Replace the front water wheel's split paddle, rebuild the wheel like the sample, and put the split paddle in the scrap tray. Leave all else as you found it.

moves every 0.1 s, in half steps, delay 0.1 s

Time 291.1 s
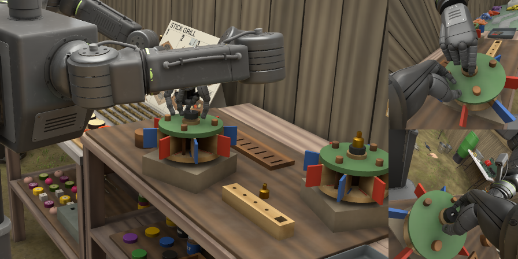C521 R506636629500600499403500523028t512512604i512567606m505536562r492534555l482532550e536580554 L497640642501591458400500498008t513476604i513446605m505463563r492467556l482467550e407573682

Lt500496499i500503499m500500499r499499499l500500499
Lt501490497i502509497m500500497r500500498l500500498
Lt500501500i500499500m500500499r500499500l500501500
Lt500504501m500500501r500500501l500500501
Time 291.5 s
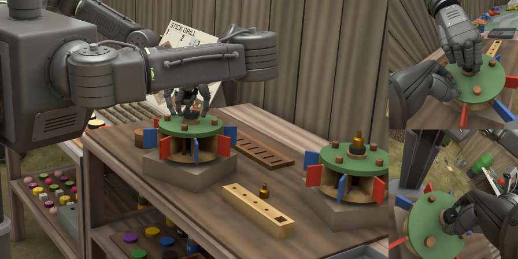C521 R505636629500600500400500503028t512512604i512567606m505536562r492534555l482532550e534581558 L497640642501591458400500498003t513472603i513449604m505463562r492466555l482467549e407573682

Lt499507502r500500501
Lt499506502
Rt500501500i500499500 Li499496501
R498498499t500505500i500495500 Li499496501
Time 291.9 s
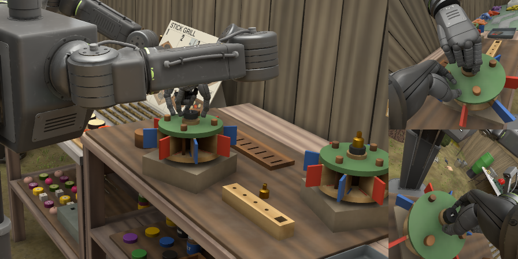C521 R505636629500600499400500503028t512512604i512567606m505536562r492534555l482532550e534581558 L497640642501591458400500498007t513475604i513447605m505463563r492466556l482467550e407573682

R496498500503500499500
R495498501t500505500i500494500 Li499496501
Rt500504500i500499500
R498500499t500504500
